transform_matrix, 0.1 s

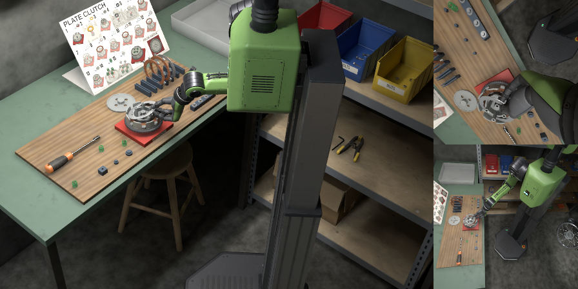R 365 -310 967, 90 -27 -34, -35 3 -94, 0, tips 15 38 124, 23 54 125, 5 53 124, -10 43 56. Base. Camera 166 1281 2317, -1 -73 -69, -100 -2 4
matrix: -0.263 -0.349 0.900 0.365 -0.962 0.031 -0.270 -0.310 0.066 -0.937 -0.344 0.967; gripper: 0.000; thumb: 0.015 0.038 0.124; index: 0.023 0.054 0.125; middle: 0.005 0.053 0.124; ring: -0.010 0.043 0.056
base: 0.000 0.000 0.000

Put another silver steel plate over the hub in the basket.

matrix: -0.263 -0.349 0.899 0.364 -0.962 0.030 -0.270 -0.310 0.067 -0.937 -0.344 0.967; gripper: 0.005; thumb: 0.015 0.036 0.124; index: 0.023 0.055 0.125; middle: 0.005 0.056 0.125
